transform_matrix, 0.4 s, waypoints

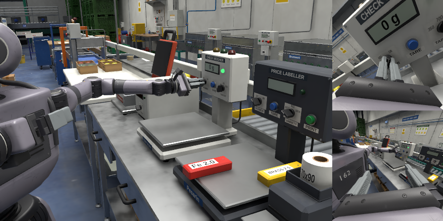R 364 -109 359, -19 98 -7, 94 20 28, 94. L 411 803 248, 70 71 0, 51 -51 -69, 10. Camera 790 -513 543, -37 88 -30, 92 38 -3
right matrix: -0.285 0.940 -0.188 0.364 0.014 0.200 0.980 -0.109 0.958 0.277 -0.070 0.359; gripper: 0.094
left matrix: 0.495 0.511 0.702 0.411 -0.487 -0.506 0.712 0.803 0.719 -0.695 -0.001 0.248; gripper: 0.010

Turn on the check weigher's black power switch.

right matrix: -0.285 0.940 -0.188 0.364 0.013 0.200 0.980 -0.110 0.959 0.276 -0.069 0.359
left matrix: 0.521 0.496 0.694 0.412 -0.498 -0.484 0.720 0.803 0.693 -0.721 -0.005 0.248; gripper: 0.026
